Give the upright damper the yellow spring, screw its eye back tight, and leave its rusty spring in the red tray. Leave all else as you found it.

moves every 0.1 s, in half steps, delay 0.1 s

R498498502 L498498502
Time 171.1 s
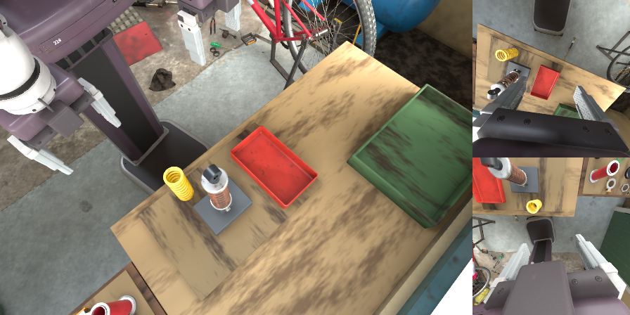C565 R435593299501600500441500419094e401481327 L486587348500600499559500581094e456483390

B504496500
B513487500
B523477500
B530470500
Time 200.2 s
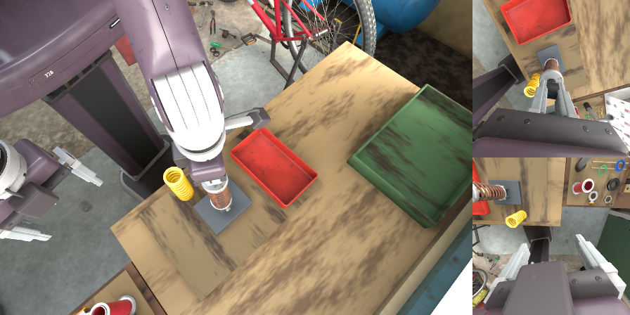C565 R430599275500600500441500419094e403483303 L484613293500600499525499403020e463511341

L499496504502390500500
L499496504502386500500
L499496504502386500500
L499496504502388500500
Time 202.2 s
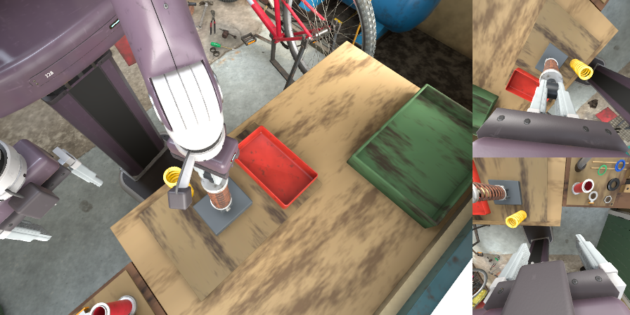C565 R430599275500600500441500419094e403483303 L483613293500600499402500522020e462510342

L499492504502434500500
hold
hold
hold
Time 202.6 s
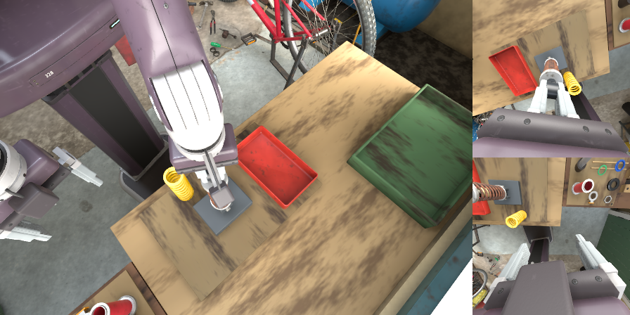C565 R430599275500600500441500419094e403483303 L483613293500600499402500482020e462510342

L499492504502500500527
hold
hold
hold
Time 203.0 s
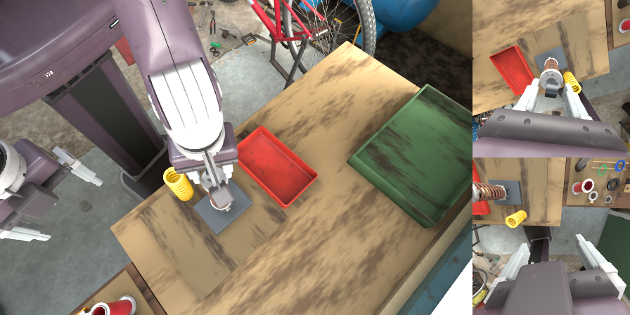C565 R430599275500600500441500419094e403483303 L483612293500600500402500482047e462510342

L499502504500522502500
L501500504500564502500
L501500504500594500500
L499500504500604500500
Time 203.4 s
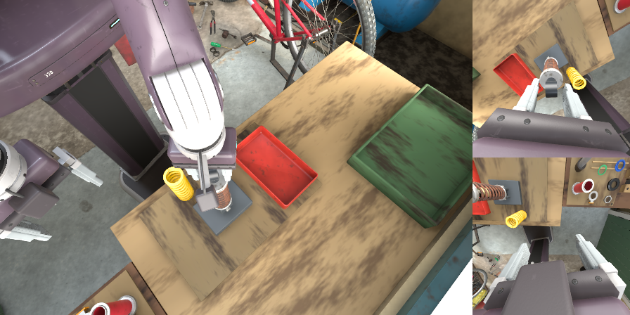C565 R430599275500600500441500419094e403483303 L484612293500600500401500513047e462510342

L496498503500604500500
L498498502498604502500
L501500504500604502500
L501500504500602500500
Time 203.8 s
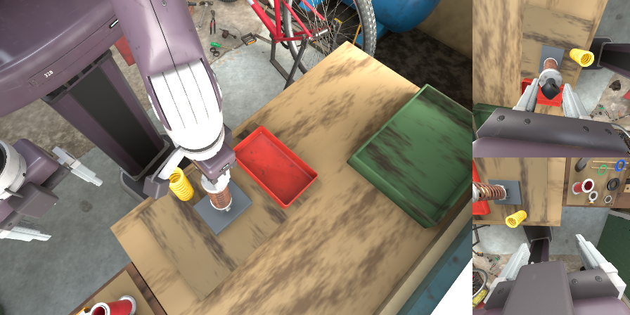C565 R430599275500600500441500419094e403483303 L483612293500600500440500580047e462510342

L498498502500602500500
L498498502500604502500
L500498502500604502500
L500500502498604502500
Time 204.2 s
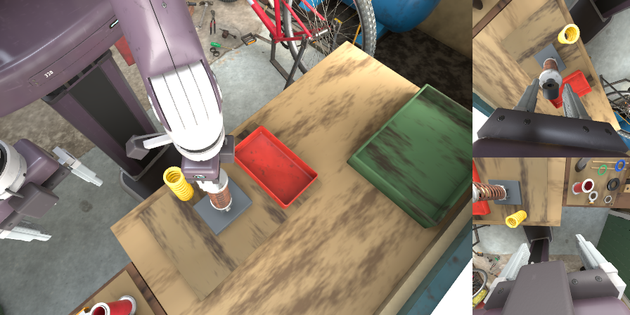C565 R430599275500600500441500419094e403483303 L483612293500600500523500597047e462511341

L498500502498604500500
L499498504500602500500
L499498504500602500500
L500498502500604500500
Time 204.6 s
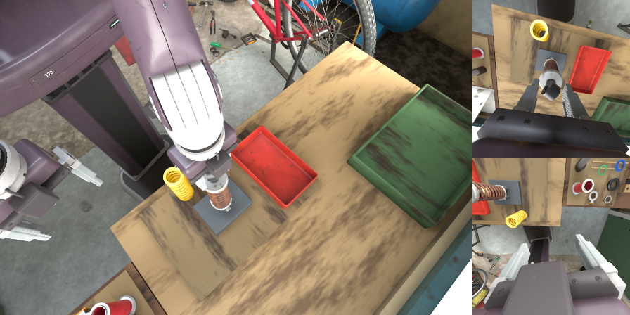C565 R430599275500600500441500419094e403483303 L483613293500600500585500553047e462511342

L500498502500580500460
L498498502500538500460
L498500502500510500465
hold
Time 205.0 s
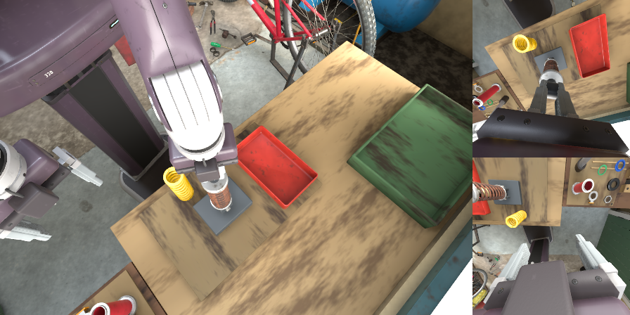C565 R430599275500600500441500419094e403483303 L483613293500600500598500518020e462511342

L498498502500474500500
L498498502500430500500
L498498502500400500500
L500498502500392500500
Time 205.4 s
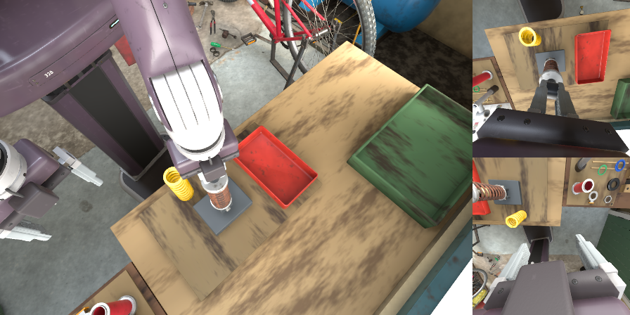C565 R430599275500600500441500419094e403483303 L483613293500600500581500559020e462511342

L500498502500392500500
L501496504500392498500
L501496504502390498500
L501496504502390500500
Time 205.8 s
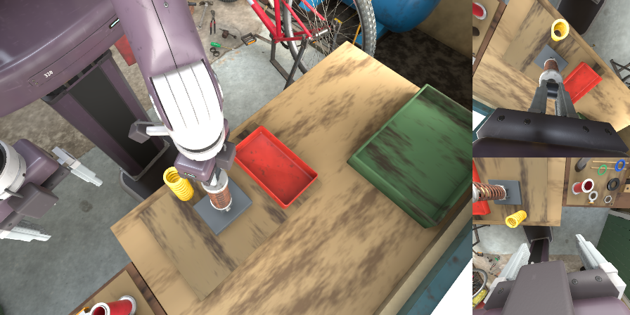C565 R430599275500600500441500419094e403483303 L483613293500600499512501599020e462511342

L501496504502392498500
L501496504502392498500
L501494504502390500500
L501494504502390500500
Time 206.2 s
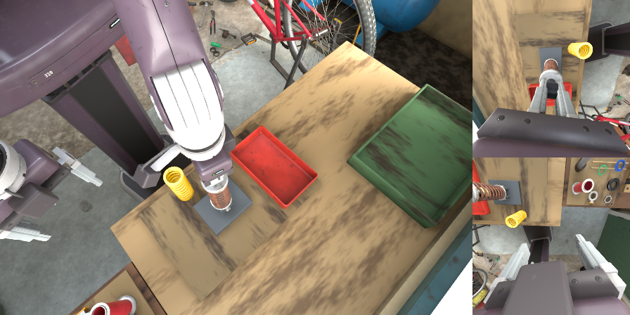C565 R430599275500600500441500419094e403483303 L483613293500600499435501576020e462511342

L499494506502392500500
L499496504502392498500
L499494504502416498500
L499490504502460500500
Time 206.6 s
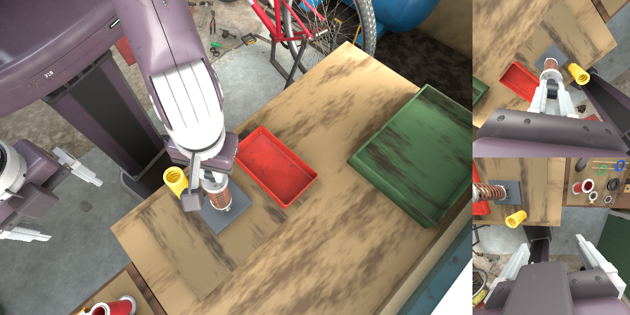C565 R430599275500600500441500419094e403483303 L483612293500600500401500511020e462510342

L499490504500490500500
hold
hold
hold
R522504510500500500484 L505482507
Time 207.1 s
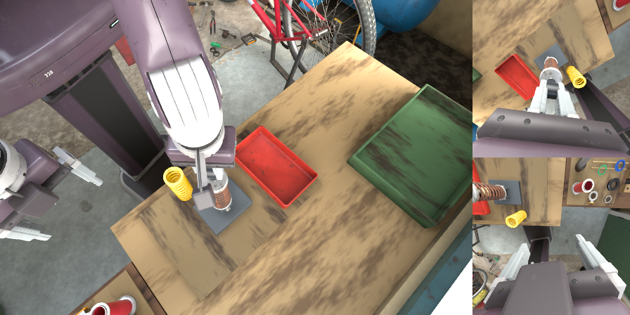C565 R430599275500600500441500419094e403483303 L483611293500600500400500507020e462510342

R548510519 L511468516
R575516529 L529470537
R592520535 L546482560
R601522538 L559488574
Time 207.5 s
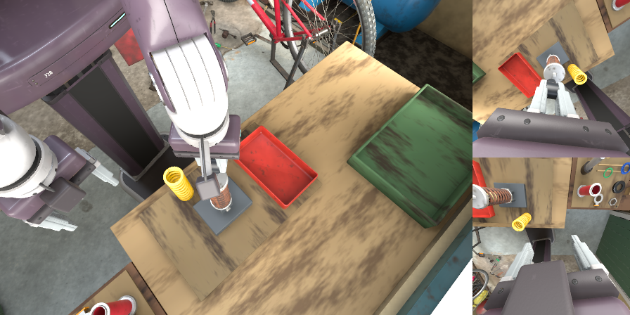C565 R439601278499600500441500419078e410486302 L486606296500600500400500507020e463506346

R601522538 L562492582
R600522536 L563496584
R599522536499498496500 L563498584
R596522535 L564498581
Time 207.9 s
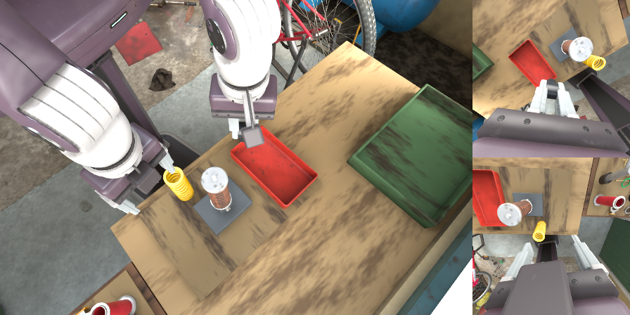C565 R464607286499600500441499419078e428495305 L502605315500600499400500507020e472501357

R592522533500500498500 L564498581
R574518527 L563500584
R553510520 L564500581
R527504511 L564500581500500500500
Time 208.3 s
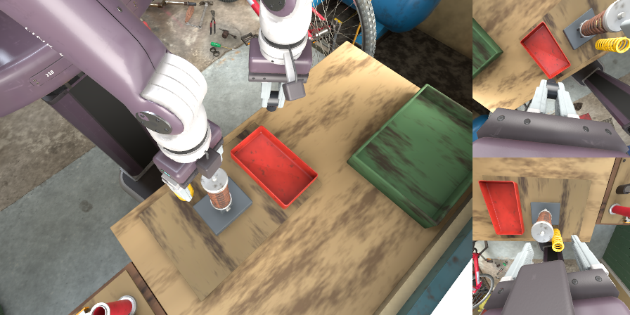C565 R482612292498600500441499419078e438503308 L517605332500600499400500507020e480500366

L562500582
R498498500 L562500580
L562502580
L562504580
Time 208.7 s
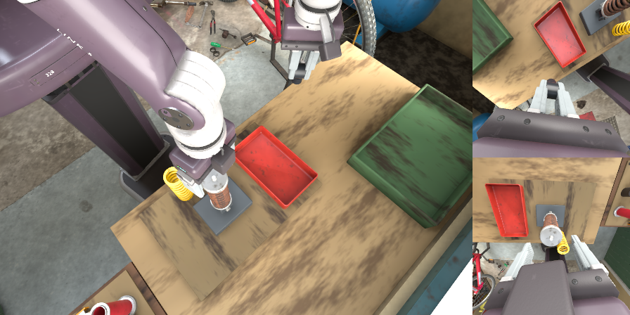C565 R484612293499600500441500419078e438504308 L531606350499600499400500507020e488501376

L561502574
L548500558
L530500539
R496498499 L514498520
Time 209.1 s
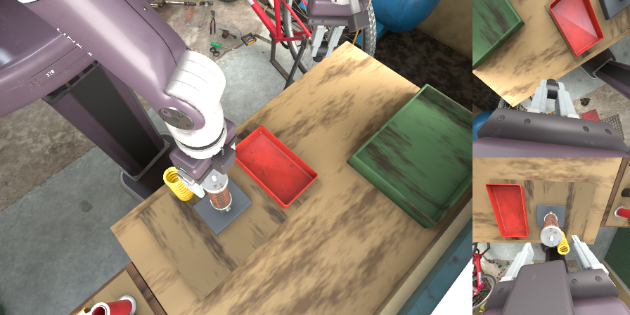C565 R484612293500600500441500419078e438504308 L543607364500600499400500507020e494504382

hold
hold
hold
hold
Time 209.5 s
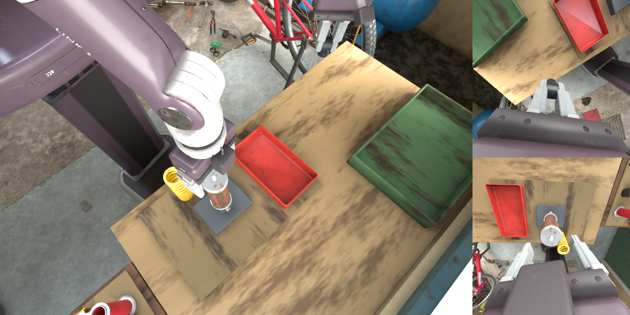C565 R484612293500600500441500419078e438504308 L544607365500600500400500507020e494504383

hold
R496498499
R495498497 L495496497
hold
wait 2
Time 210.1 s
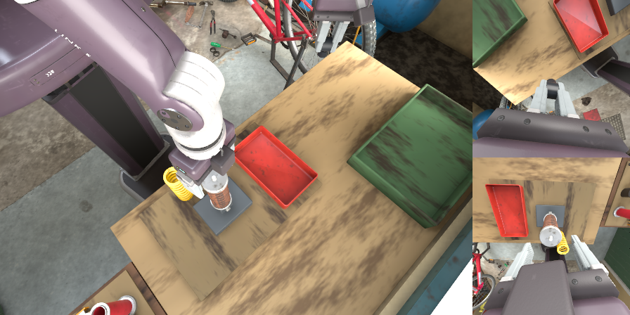C565 R484612293500600500441500419078e438504308 L544607365500600500400500507020e494504382

hold
R496516501
R496536503
R498540500
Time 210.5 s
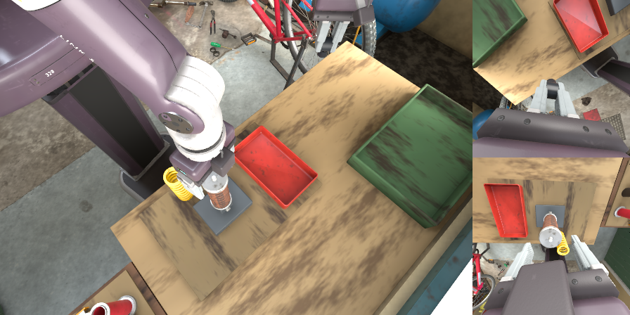C565 R484616293499600500441500419078e440506307 L544607365500600500400500507020e494504382

R498534500
R498526500
R496518501
hold
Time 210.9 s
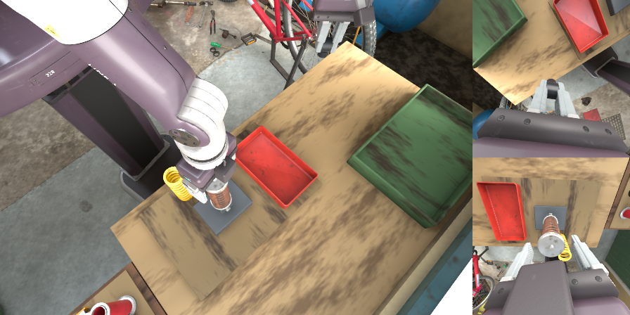C565 R484622293499600500441500419078e442511307 L544607365500600500400500507020e494504382

hold
hold
R498500498500500500460
R498500498500500500460
R498498500500500498460
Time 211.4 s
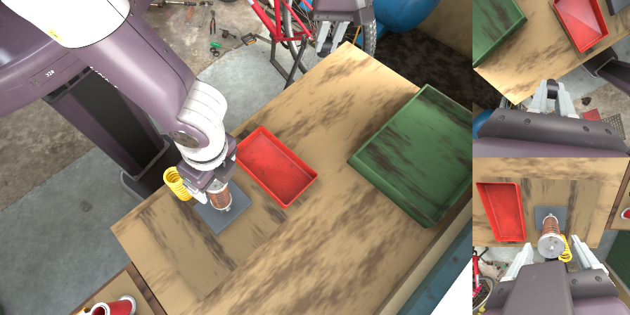C565 R484623293499600500441500419057e442511306 L544607365500600500400500507020e494504382

R496498501500500498490
R496498499500500500490
R496498499500500500490
hold
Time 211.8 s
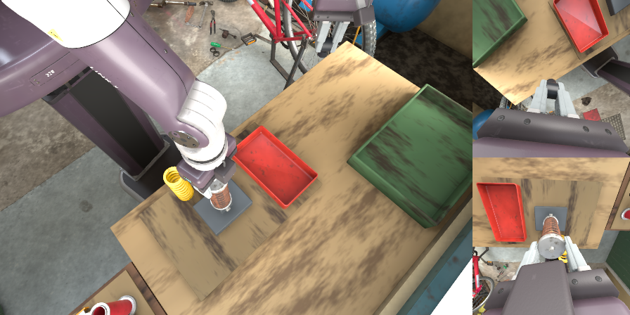C565 R484623293500600500441500419052e442511306 L544607365500600500400500507020e494504382

hold
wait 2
R496474501
R495452497
R497448482
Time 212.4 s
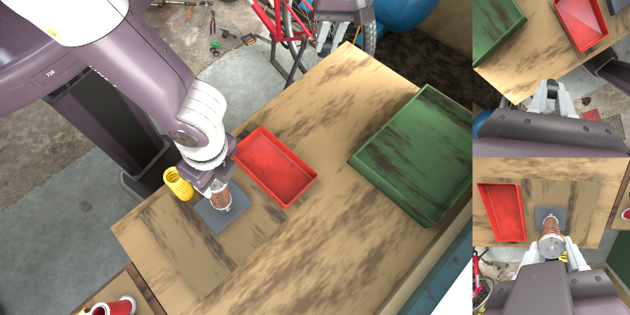C565 R484619293500600500441500419052e440507307 L544607365500600500400500507020e494504382

R499460464
R504486436
R504514414
R505542409
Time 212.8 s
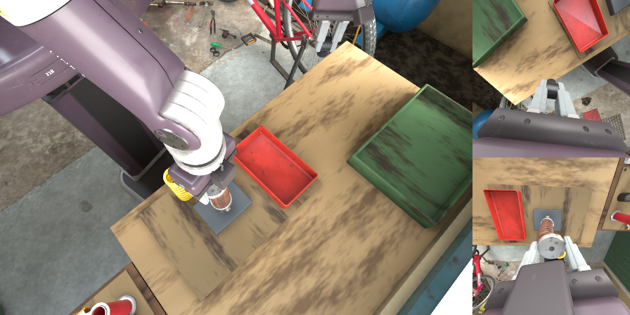C565 R484614283500600500441500419052e439508300 L544607365500600500400500507020e494504382

R503564420
R502580436
R500590449
R499596462
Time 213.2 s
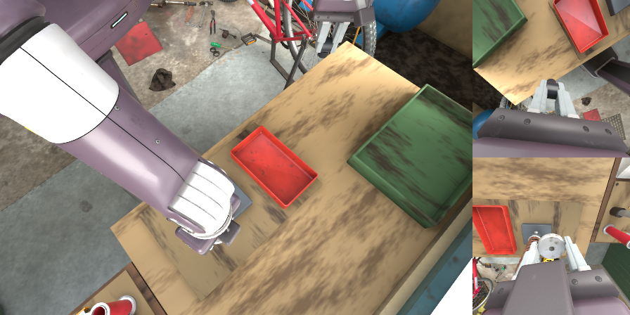C565 R485629267499600500441500419052e443524290 L544607365500600500400500507020e494504382

R500600469
R500604478
R499604484
R498604490
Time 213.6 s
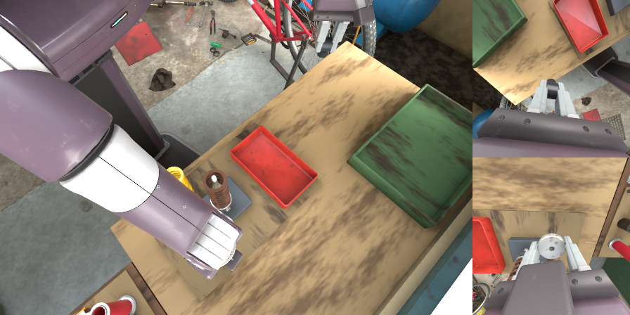C565 R486651260499600500441500419052e446545285 L544607365500600500400500507020e494504382

R499598496
R498580498
R498558500
R498540500
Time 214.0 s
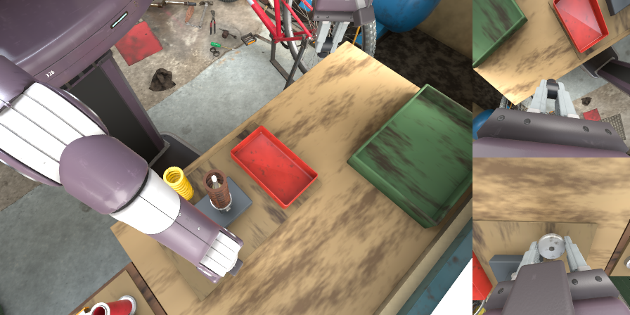C565 R486670259499600500441500419052e445563285 L544607365500600500400500507020e494504382

R500526502
R498512502
hold
hold
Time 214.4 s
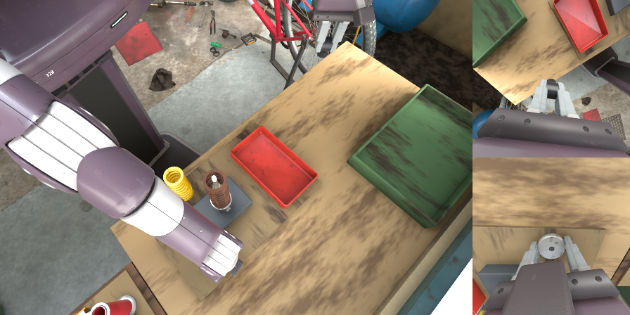C565 R486675259500600499441499419052e445567285 L544607365500600500400500507020e494504382

R498500500
R498498500500500500526
hold
hold
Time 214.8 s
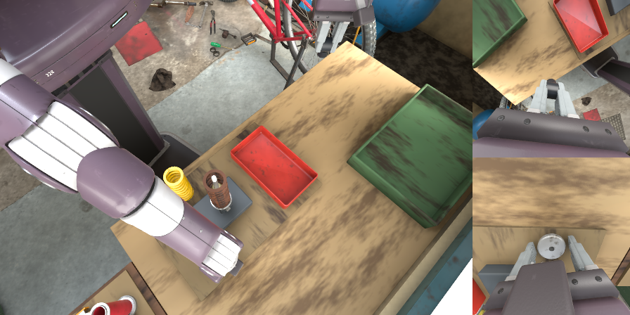C565 R486675259500600500441499419078e445567285 L544607365500600500400500507020e494504382

hold
R496494501
R496472503
R498446502
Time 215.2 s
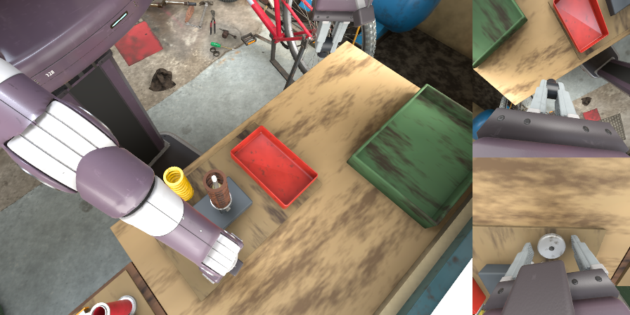C565 R486673259500600499441499419078e445564285 L544607365500600500400500507020e494504382

R503418504
R503400507
R508392511
R513392516
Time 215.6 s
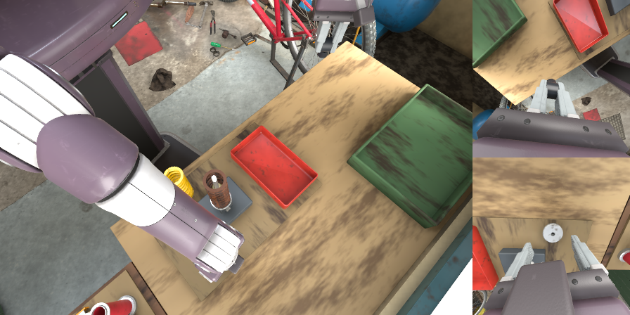C565 R487653260501600499442499419078e446544286 L544607365500600500400500507020e494504382

R519396525
R525400534
R525404546
R521410557
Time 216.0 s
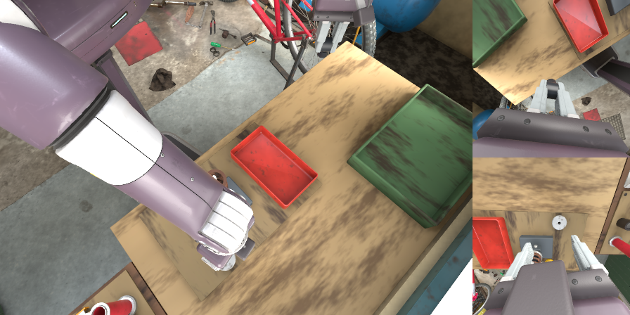C565 R493632267501600499441499419078e446528292 L544607365500600500400500507020e494504382

R510422571
R495434582
R471452583
R452466578
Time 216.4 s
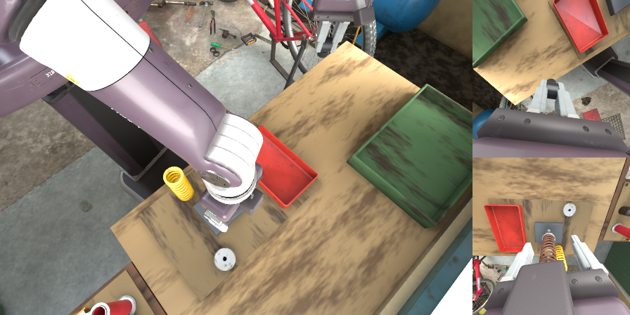C565 R494619282501600499441499419078e445517300 L544607365500600500400500507020e494504382

R448480559
R456488535
R473496517 L498498498
hold
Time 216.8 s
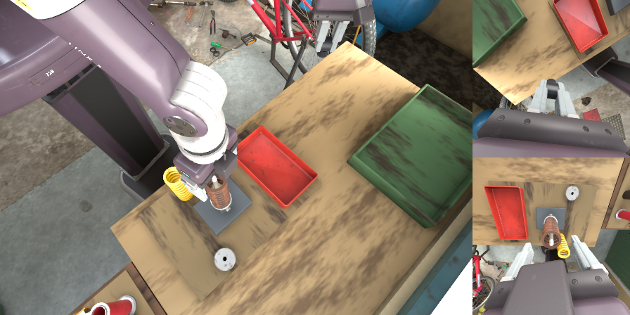C565 R484615293501600499441500419078e439506307 L544607365500600500400500507020e494504382

hold
hold
R496518501
R496542501
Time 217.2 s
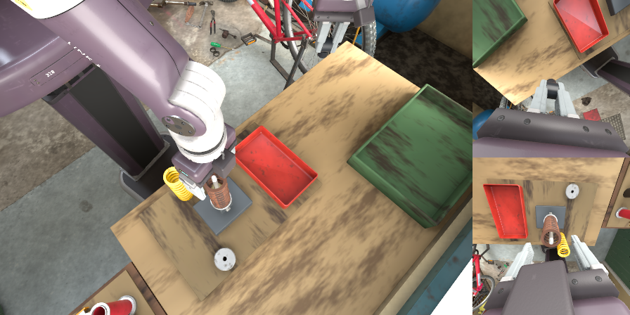C565 R484617293500600500441500419078e440507307 L544607365500600500400500507020e494504382

R496560499
R498568498
R498562498
R496548501
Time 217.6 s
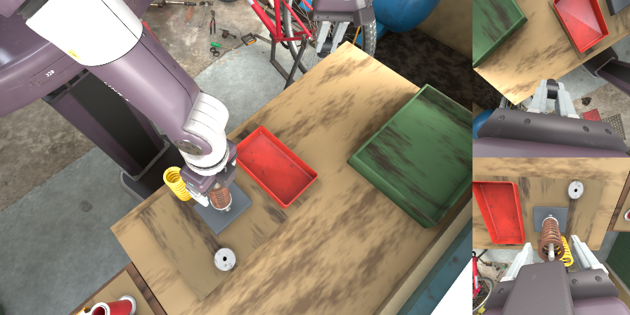C565 R484631293499600500441499419078e445517306 L544607365500600500400500507020e494504382

R496532501
R496518501
R498508500
hold
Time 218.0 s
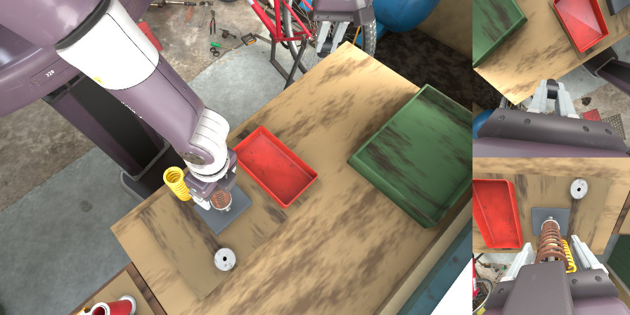C565 R484636293500600500441499419078e446521305 L544607365500600500400500507020e494504382

R498498498
R498498498500500500460
R498498500500500500460
R496498501500500500460
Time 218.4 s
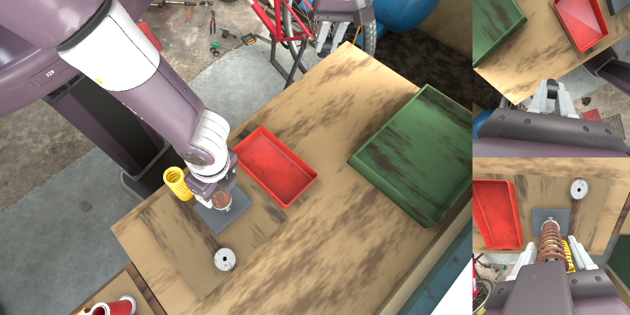C565 R484636293500600500441499419047e446521305 L544607365500600500400500507020e494504382

R496498499500500500490
R496498499500500500490
R498498498500500500490
hold
hold
